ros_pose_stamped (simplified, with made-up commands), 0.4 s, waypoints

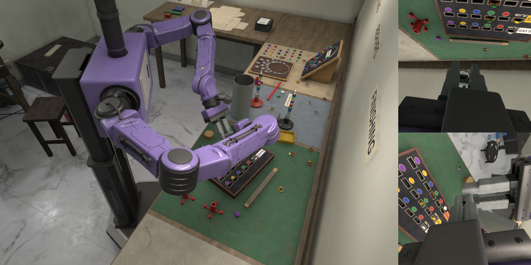R 437 -150 212, -41 58 -71, -41 58 70, 5. L 421 -128 200, 36 -52 -78, 82 58 0, 20. Base. Camera 294 -843 930, 3 71 -70, 100 -5 -1
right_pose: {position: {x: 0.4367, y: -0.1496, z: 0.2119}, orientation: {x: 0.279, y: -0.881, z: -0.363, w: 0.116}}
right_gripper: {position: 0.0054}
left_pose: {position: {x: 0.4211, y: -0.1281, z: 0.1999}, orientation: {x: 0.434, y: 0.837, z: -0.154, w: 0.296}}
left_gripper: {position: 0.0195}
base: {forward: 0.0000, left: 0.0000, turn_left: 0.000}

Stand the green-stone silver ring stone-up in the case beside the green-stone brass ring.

right_pose: {position: {x: 0.4372, y: -0.1506, z: 0.2127}, orientation: {x: 0.277, y: -0.881, z: -0.364, w: 0.116}}
right_gripper: {position: 0.0004}
left_pose: {position: {x: 0.4204, y: -0.1267, z: 0.1997}, orientation: {x: 0.433, y: 0.837, z: -0.155, w: 0.296}}
left_gripper: {position: 0.0375}
base: {forward: -0.0003, left: 0.0000, turn_left: 0.000}
